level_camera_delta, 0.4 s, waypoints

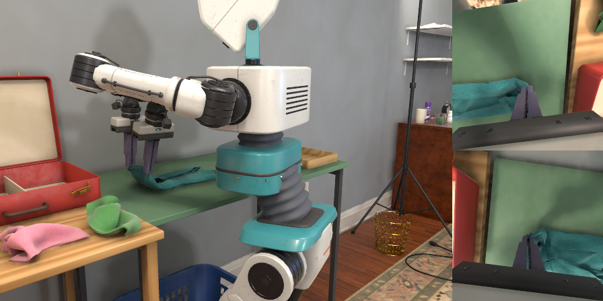R -343 332 1377, -7 100 3, 74 3 68, 5. L -260 332 1283, -19 97 16, -74 -4 -68, 4. Base. Camera 421, 0 20 98, 100 0 0

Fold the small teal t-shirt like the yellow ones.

R502495502500500499502 L502495501500500501497 B500500500
